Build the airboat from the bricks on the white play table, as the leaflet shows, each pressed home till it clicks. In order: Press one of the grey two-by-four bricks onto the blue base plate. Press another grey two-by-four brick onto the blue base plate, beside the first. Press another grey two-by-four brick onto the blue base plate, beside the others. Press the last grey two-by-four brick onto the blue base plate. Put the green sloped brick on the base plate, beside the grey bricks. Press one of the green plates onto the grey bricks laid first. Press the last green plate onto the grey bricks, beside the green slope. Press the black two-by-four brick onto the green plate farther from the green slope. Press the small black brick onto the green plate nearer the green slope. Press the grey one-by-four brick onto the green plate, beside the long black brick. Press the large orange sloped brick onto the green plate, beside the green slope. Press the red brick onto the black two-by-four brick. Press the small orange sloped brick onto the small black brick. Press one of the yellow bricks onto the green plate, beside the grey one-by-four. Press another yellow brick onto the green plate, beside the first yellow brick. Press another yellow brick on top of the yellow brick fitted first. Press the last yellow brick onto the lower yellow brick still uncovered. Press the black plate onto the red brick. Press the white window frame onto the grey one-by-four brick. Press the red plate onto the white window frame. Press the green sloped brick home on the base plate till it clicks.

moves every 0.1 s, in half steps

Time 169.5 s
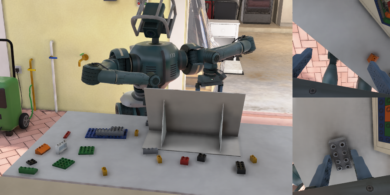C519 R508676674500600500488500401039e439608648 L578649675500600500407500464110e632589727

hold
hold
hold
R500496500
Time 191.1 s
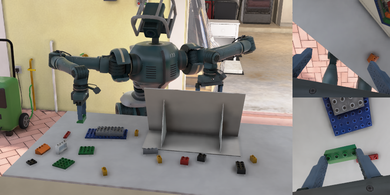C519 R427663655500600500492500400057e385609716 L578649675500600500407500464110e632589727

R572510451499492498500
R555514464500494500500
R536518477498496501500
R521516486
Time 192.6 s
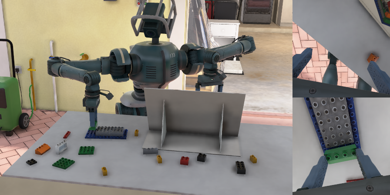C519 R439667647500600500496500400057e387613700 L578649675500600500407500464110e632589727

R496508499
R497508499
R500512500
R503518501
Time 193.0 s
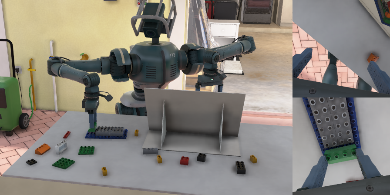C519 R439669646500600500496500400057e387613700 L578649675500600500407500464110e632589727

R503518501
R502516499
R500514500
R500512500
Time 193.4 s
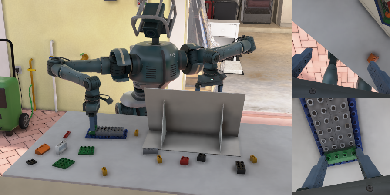C519 R439673646500600500496500400057e387613700 L578649675500600500407500464110e632589727

R500514500
R500520500
R500530500
R500534500
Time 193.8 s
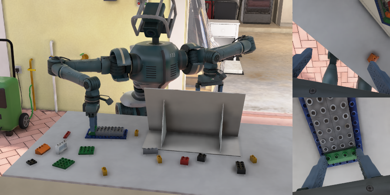C519 R439673646500600499496499400057e387613700 L578649675500600500407500464110e632589727

R500520500
R500506500
R500504500
R500502500
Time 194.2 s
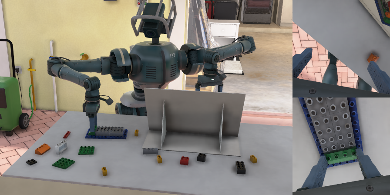C519 R439673646500600499496499400057e387613700 L578649675500600500407500464110e632589727

hold
hold
R500496500
R500492500
R503492501
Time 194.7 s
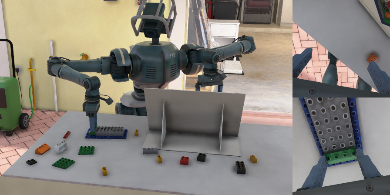C519 R439672646500600500496500400057e387613700 L578649675500600500407500464110e632589727

R503496501
R502502499
R502506499
R500508500
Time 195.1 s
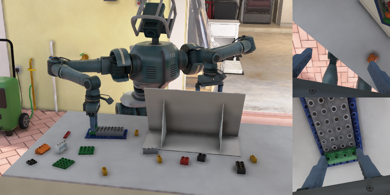C519 R440672646500600500496500400057e387613699 L578649675500600500407500464110e632589727

R500510500
R500514500
R500520500
R500528500
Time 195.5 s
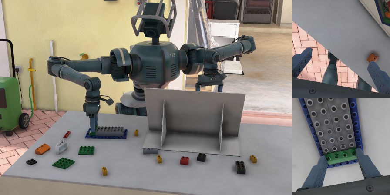C519 R440673646499600499496499400057e387613699 L578649675500600500407500464110e632589727

R498532501
R498514501
R498500501
R500496500
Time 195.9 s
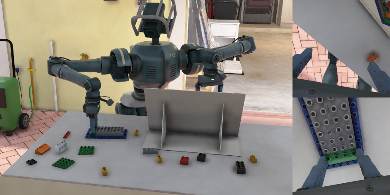C519 R440674646500600500496500400057e387613699 L578649675500600500407500464110e632589727

hold
hold
hold
R500500500
R500502500500500500510
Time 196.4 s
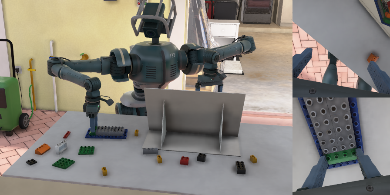C519 R440674646499600500496500400057e387613699 L578649675500600500407500464110e632589727

R500502500500500500509
R500502500
hold
R499498498
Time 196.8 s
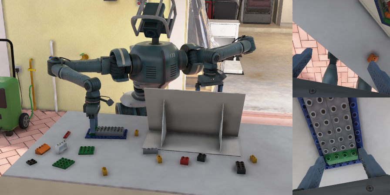C519 R440674646499600500496500400067e388613699 L578649675500600500407500464110e632589727

R499482490
R498468475500498500500
R496472446500496500500
R494482417500496500505
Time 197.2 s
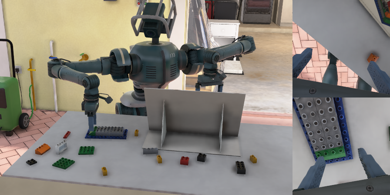C519 R439669638500600500498500400066e389614695 L578649675500600500407500464110e632589727

R493492403500494500500
R492496399500494500500
R490502400500494500500
R492508403500494500500e540516437
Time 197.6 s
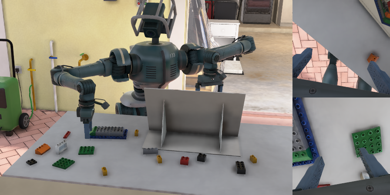C519 R437668617500600500502500400071e396619681 L578649675500600500407500464110e632589727

R493518413e540508444
R494524428498496501500e535510456
R494528453
R496530476498498501500
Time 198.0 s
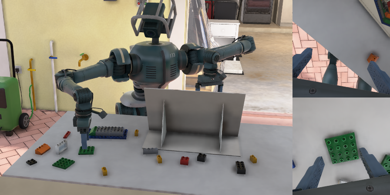C519 R436673604501600501505501400071e403622671 L578649675500600500407500464110e632589727

R497520492
hold
hold
R500500500
R500502500
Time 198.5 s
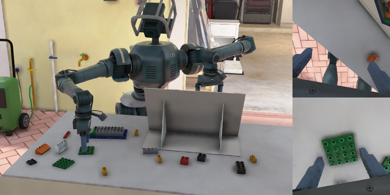C519 R436675603500600500505500400071e404622670 L578649675500600500407500464110e632589727

R504506501
R507512502
hold
R502504499
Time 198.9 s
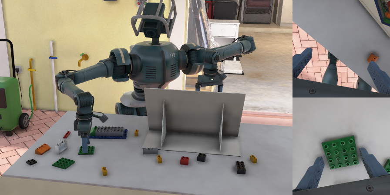C519 R437676603500600500505500400071e404623670 L578649675500600500407500464110e632589727

R502508499
R500514500
R500510500
hold
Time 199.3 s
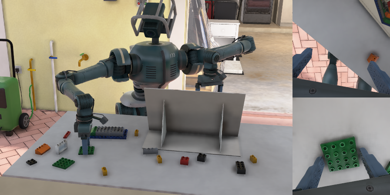C519 R437678603500600500505500400071e404623670 L578649675500600500407500464110e632589727

hold
R500500500500500500460
R500500500500500500460
R500500500500500500460
R500500500500500500460
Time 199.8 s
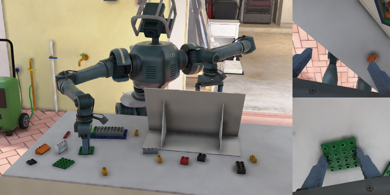C519 R437678603500600500505500400057e404623670 L578649675500600500407500464110e632589727

R500500500500500500490
R500500500500500500490
R501488504500500500490
R505468507
R515452520500502500500
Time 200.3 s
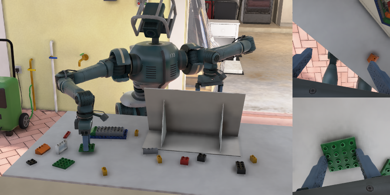C519 R438674604500600500505500400057e404623671 L578649675500600500407500464110e632589727

R530448543500504500500
R543456563500504500500
R552470575500504500500
R556486580502504499500
